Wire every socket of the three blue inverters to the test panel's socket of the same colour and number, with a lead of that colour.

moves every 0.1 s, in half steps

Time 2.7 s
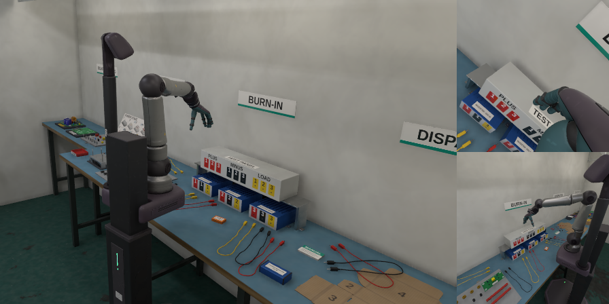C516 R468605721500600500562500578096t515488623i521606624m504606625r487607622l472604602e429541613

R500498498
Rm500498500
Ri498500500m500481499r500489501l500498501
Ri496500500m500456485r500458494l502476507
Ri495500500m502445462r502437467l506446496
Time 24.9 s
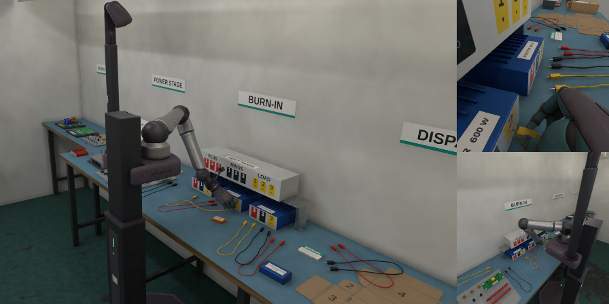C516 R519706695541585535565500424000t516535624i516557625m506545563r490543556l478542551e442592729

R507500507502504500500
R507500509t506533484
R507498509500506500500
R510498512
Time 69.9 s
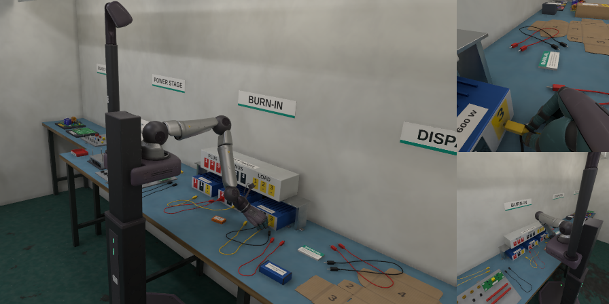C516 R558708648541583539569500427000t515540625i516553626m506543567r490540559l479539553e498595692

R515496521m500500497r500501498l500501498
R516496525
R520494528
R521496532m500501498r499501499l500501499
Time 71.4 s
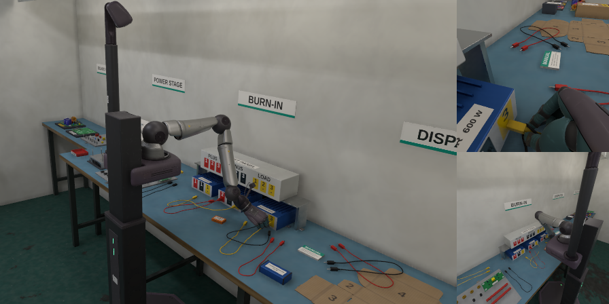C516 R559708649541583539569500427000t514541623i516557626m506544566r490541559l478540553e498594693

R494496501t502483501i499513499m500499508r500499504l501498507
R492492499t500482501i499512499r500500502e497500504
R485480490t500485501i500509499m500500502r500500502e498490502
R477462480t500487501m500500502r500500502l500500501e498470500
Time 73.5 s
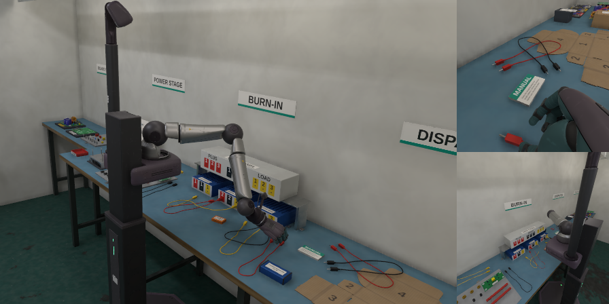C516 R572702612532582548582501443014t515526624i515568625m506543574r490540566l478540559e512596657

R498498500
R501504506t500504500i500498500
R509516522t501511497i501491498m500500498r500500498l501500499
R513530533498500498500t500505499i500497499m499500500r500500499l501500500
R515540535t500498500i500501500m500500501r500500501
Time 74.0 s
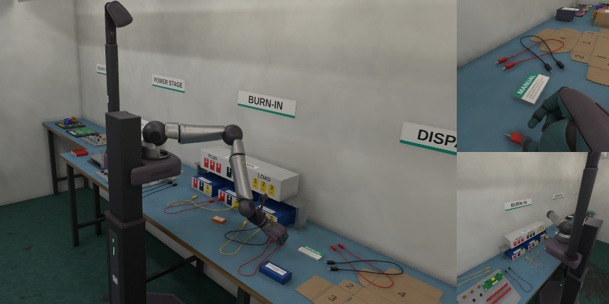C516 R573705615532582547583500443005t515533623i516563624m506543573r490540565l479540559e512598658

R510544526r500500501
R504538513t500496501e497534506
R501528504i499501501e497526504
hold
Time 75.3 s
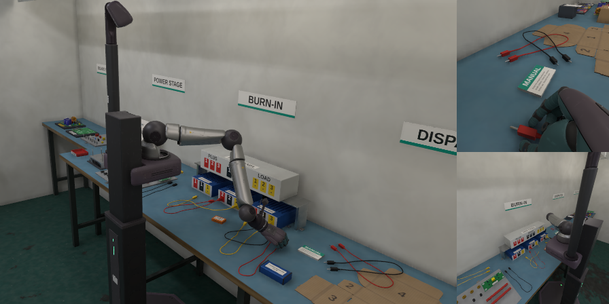C516 R574712618533582547582500443011t515528624i515566626m507543574r490540566l479540559e511604659

hold
Rt500504500i501494500
R498496500
Rt500505500i501494500
Rt500504500i500494500
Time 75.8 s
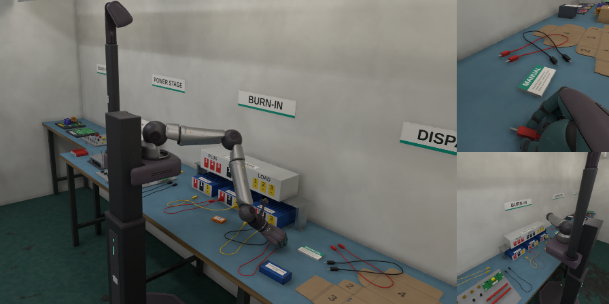C516 R574712618533582547582500443005t515532624i516560626m506543574r490540566l479540559e511604659

Rt500504500i500494500
R498494500t499500500i500496500
R498482500t500506498i501493497m500500499r500500499
R498468500t501513495i502487494m500500497r500500497l500500498
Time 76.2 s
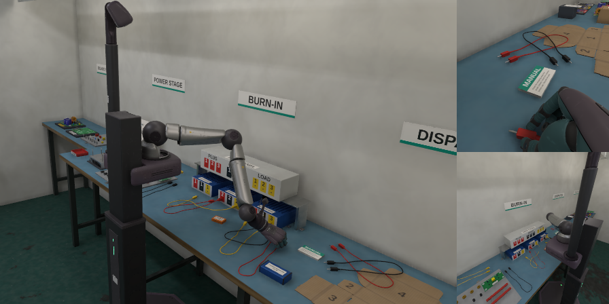C516 R574711618533582547582500443003t515532625i516557626m506543574r490540566l479540559e511603659

R498456500t502518494i503484493
R498454502m500500497r500500497l500500497
R498464502m500500497r500500497
Rm500500497l501501498
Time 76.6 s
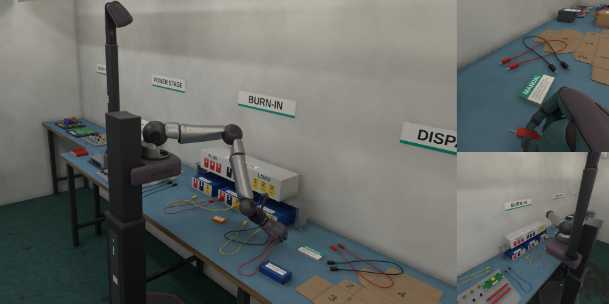C516 R574704618533582547582499443001t515534624i516557625m507544570r490540562l479540556e511597660

Rm500500497r500500497l501501498
hold
Rm500500497r500500497l500500498
hold
R491490505500502500500m500500497r499501498l500500498
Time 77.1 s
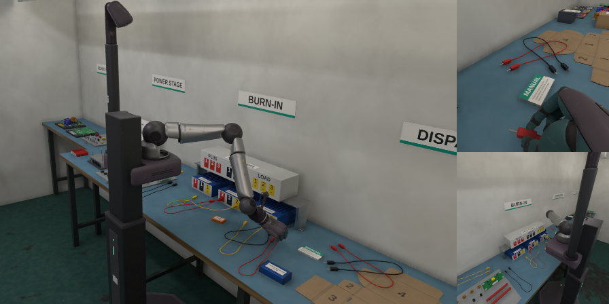C516 R574703618533582547582499443001t515534624i516557625m507544566r491540558l479540553e511597660

R481474515e494478527
R466456533500506500500m500501497r500501498l500501498e486456550
R452440549500508500500e479442566
R436436567500512500500e469432580
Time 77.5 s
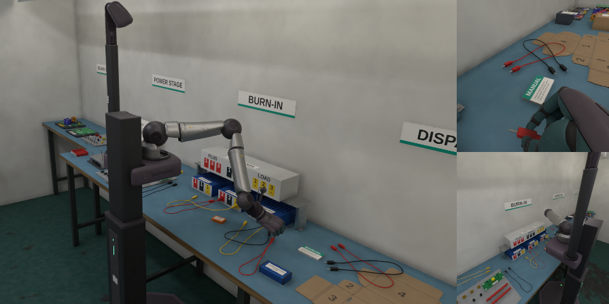C516 R570698622534582546581500441001t515534624i516557625m507545563r490541556l478541551e509591666

R422440579500514500500t503517494r499502499e459430593
R413458589500514502500e449442599
R408476594500516502500e440460608
R405500596498516502500e436484609
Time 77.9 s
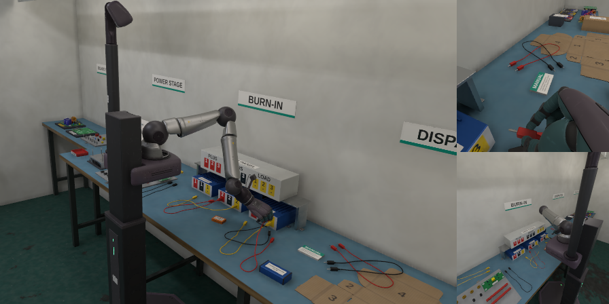C516 R557690636537582543576500435001t515534624i516557625m507545563r490543556l478542551e502581683

R406520594498516502500e432506608
R408536592500516502500e431522602
R410544591500516502500e422530603
R419548588500516502500
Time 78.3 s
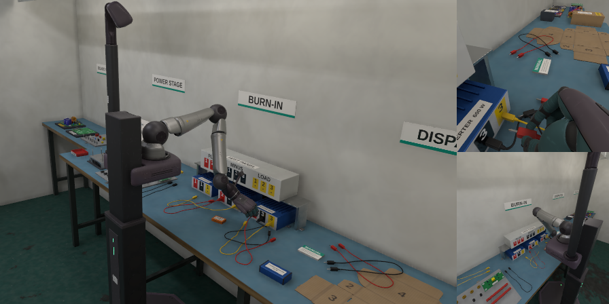C516 R543694651541583538569500428001t515535624i516557625m507545563r490543556l478542551e490583700

R432550582500514502500
R460552572500510500500
R492548560
R517540547500502500500
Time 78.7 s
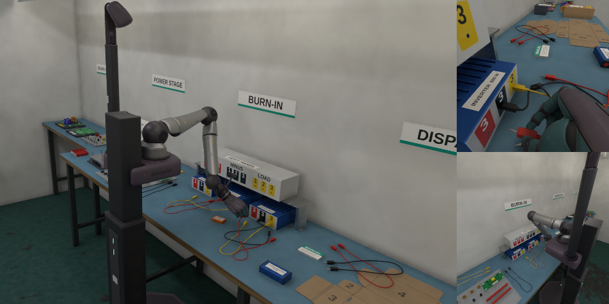C516 R535703664543583535564500423001t515535624i516557625m507545563r490543556l478542551e479589712

R527526535
R522512524
R514504512
R506500503
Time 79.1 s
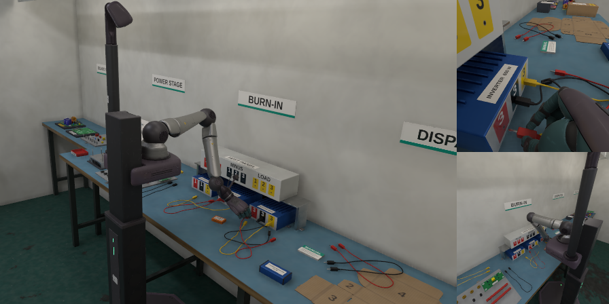C516 R538706669543583535564500423001t515535624i516557625m507545563r490543556l478542551e478591713

hold
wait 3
R501500496
Re498506502
hold
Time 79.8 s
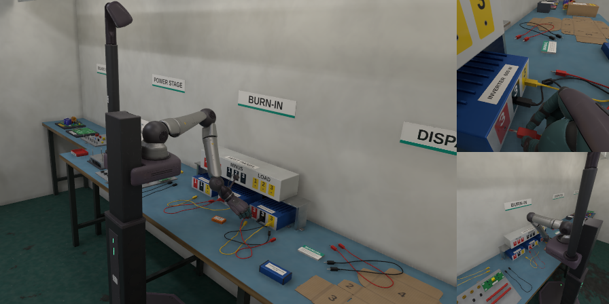C516 R539706669543583535564500423001t515535624i516557625m507545563r490543556l478542551e478591713

hold
hold
R502498500
R504498503500502502500
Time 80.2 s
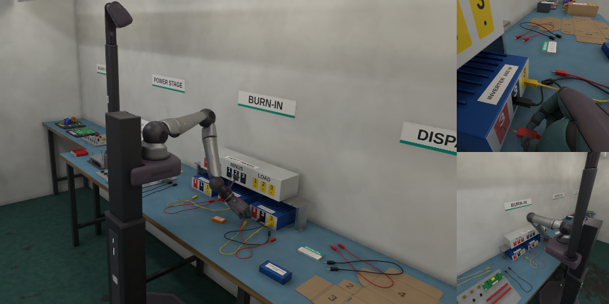C516 R539706669543583535564500423001t515535624i516557625m507545563r490543556l478542551e478592714

R507498505
R507498505
R507500505
R507500505
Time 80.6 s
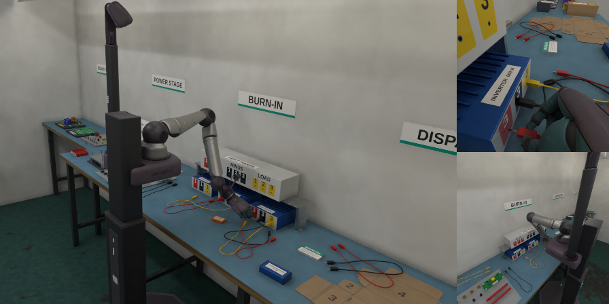C516 R540706670542584535563500423001t515535624i516557625m507545563r490543556l478542551e477591714

R507500507
R509498508
R509498508
hold
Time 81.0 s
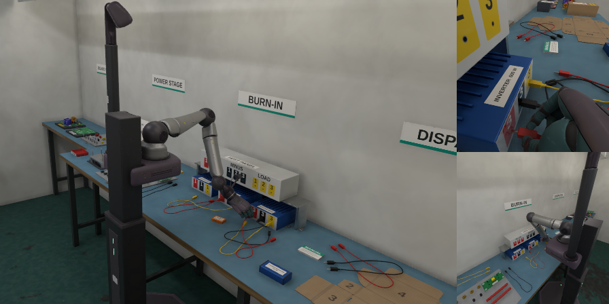C516 R541706671542584534563500422001t514535624i516557625m507545563r490543556l478542551e477591714

hold
R505500505
Rt505516495
hold
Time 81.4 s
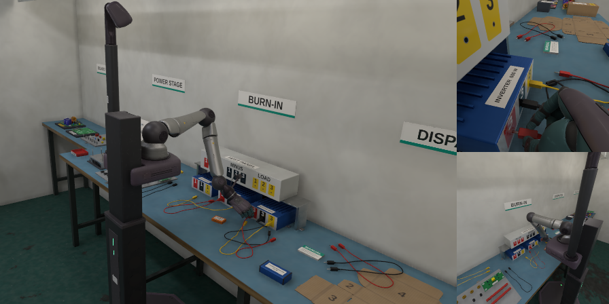C516 R542706671542584534563500422001t513535624i516557625m507545563r490543556l478542551e477591714

hold
R503500507t507524490i505475488r500500501
R505500507t508531485i507469483
R505500509502502498500t508532485i507468483
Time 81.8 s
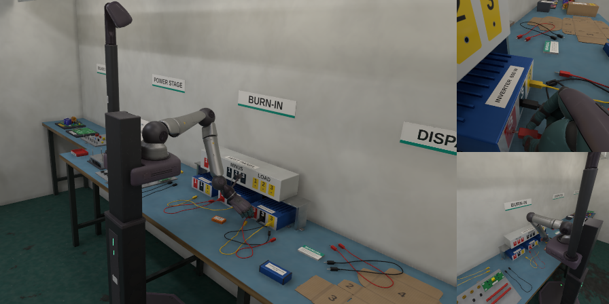C516 R542706671542584534563500422000t514536623i516557625m507545563r490543556l478542551e477591714

R506498511502504498500t508532485r500500499
R508498513i507467482
R510498516500504498500
R510500514500506500500
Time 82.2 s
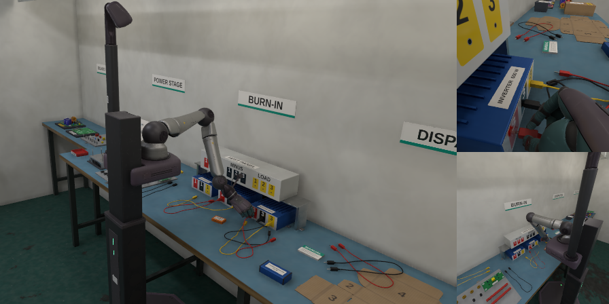C516 R542706672544584533561500421000t513536623i516557625m507545563r490543556l478541551e476591715

R510500516500506500500
R512500516502506500500
R513500518502504498500
hold
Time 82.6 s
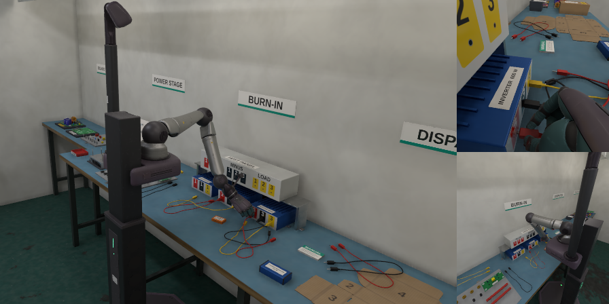C516 R543706673544584531557500418000t512537623i516558626m507545563r490543556l478541551e474591716

hold
R510500516500500498500t511530485r500501500
hold
hold
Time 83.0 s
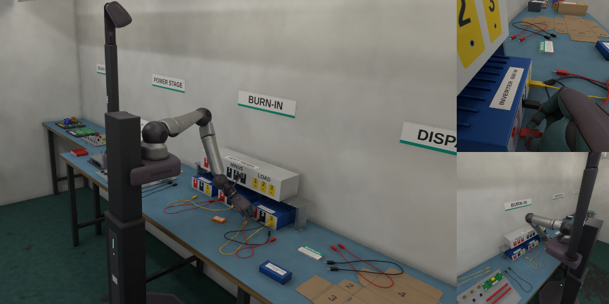C516 R543706673545584530557500417000t511537623i516558626m507545563r490543556l478541551e473591717

hold
hold
R503500507t506516494i503482493
R498500502t500499500i500499500
R496502499t500498500i500502500
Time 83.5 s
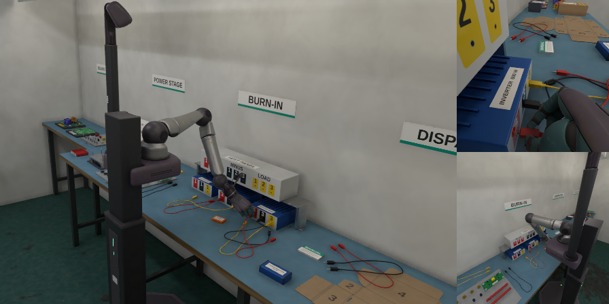C516 R543706673545584531557500418001t511537623i515560626m507545563r490543556l478541551e473591717

R494502497502496498500t500496500i500503499
R488504486502490498500t501496500i500503499
R481506477502482498500
R477508470503478496500e536516476
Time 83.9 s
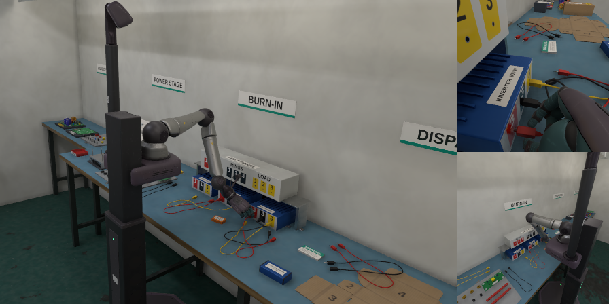C516 R541707672544583534562500422007t512532623i515563625m507545563r490543556l478541551e476591715

R476510472503476496500t501499501m500500502r500499502l500498502e532522479
R483508481502482498500t502498501m500499507r500498506l500498505
R490504488m500500506r500499504
Rt502499501m500500503r500498506
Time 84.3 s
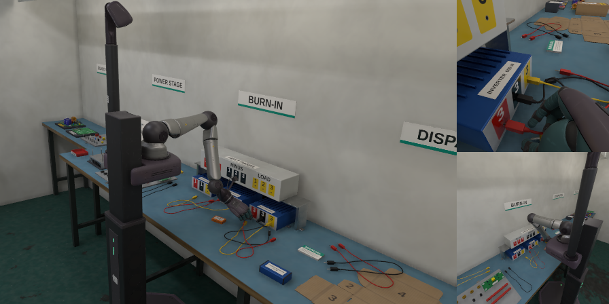C516 R538708669541582539569500428008t513531624i515564625m507544569r490542561l478539555e480594712

Rm500498504r500499505l501500502
Rm499499505r500498503
Rr500500502l500500502
Rt501505500i500495500m500501503l500500503
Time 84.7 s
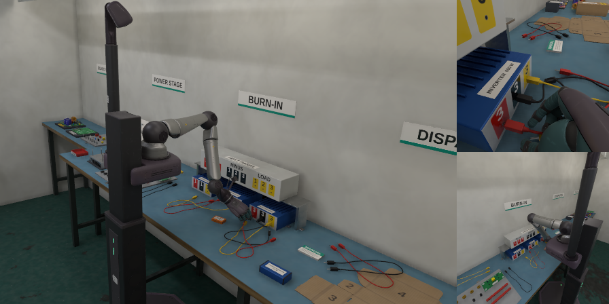C516 R538708669541582539569500428008t514531624i515564625m506543573r490540565l478539557e480594712

R500498498
Rt500505500i500495500r500500501
Rt500505500i501495500
Rt500504500i501495500
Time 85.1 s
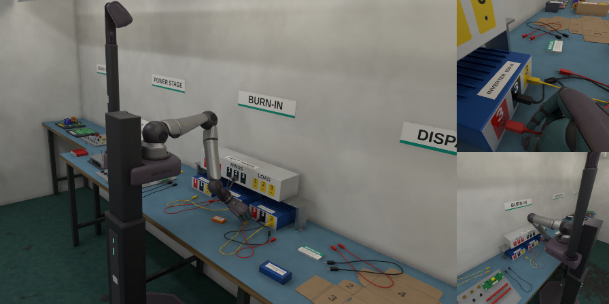C516 R538708669541582539569500428000t515537624i516558626m507543574r490540566l479539559e480594712

Rt500505500i500494500
Rt500505500i500499500
Rt500502499i500496499
Rt501510497i502488496m500500499r500500499l500500499
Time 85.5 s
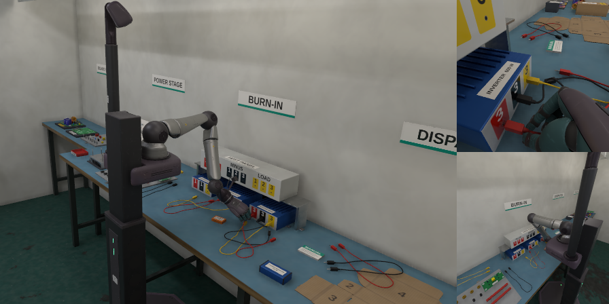C516 R538708668541582539569500428000t515539625i516556626m507543574r490540566l479539559e480594712

Rt502517494i504480493m500500497r500500497l501500497
Rt503522491i505476490
Rt503522491i503475489m500500497r500500497
Rt503522490i501476488m500500497r500500497l500500498
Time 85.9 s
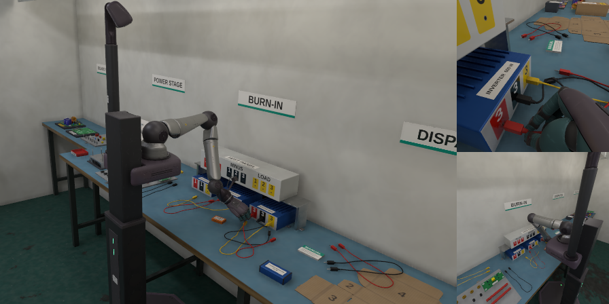C516 R538708668541582539569500428000t513542624i516553626m507543571r490540563l479539557e480594712

Rt504515494i503483493m500500497l500500498
R502498502t504513495i503485494m500500497r500500497l500501498
R505498507t504515494i503483493m500500497r500500497l501501498
R508498511t503513495i502485494m500500497l500501498
R511496518t503516494i501483493m500500497r500501497l500501498
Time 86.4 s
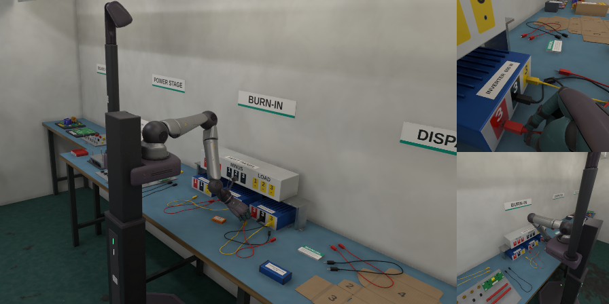C516 R538708668541583539569500427000t513542624i518553626m507544566r490540559l479540553e480594712

R515496523t504518493i502480491m500500497l500501498
R517496523t505520492i504478490m500501498
R520496528t506521491i505476489m500501498r499501499l500501499
R521496530t506521491m500501499
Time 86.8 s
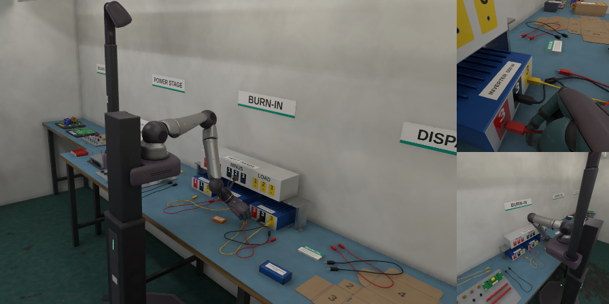C516 R538708669541583538568500427000t511543623i516553626m507544563r490541557l479542551e479593712

R523496532r500501499
Rr500502499
hold
hold
R523498530
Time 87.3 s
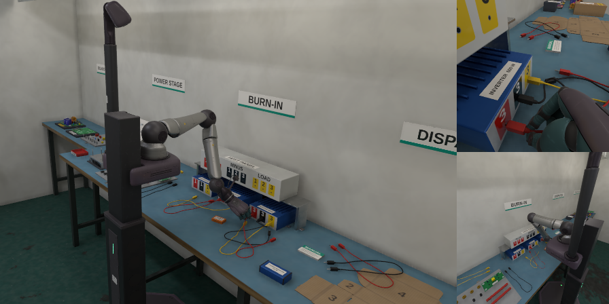C516 R539708669540584537568500426000t510544623i516553626m507545563r490543556l478542551e479593712

R523500532
R525502532
R527502535
hold
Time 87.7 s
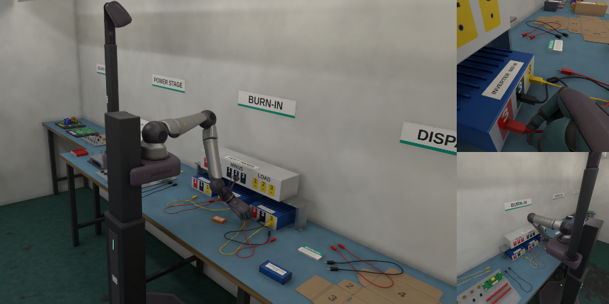C516 R539708670540584537568500426000t510544623i516554626m507545563r490543556l478542551e479593713

R521496530
hold
hold
R515496523t507516493i504479490m500500501r500500501
R506496515t506503498i502492496m500498503r500499502l500500502
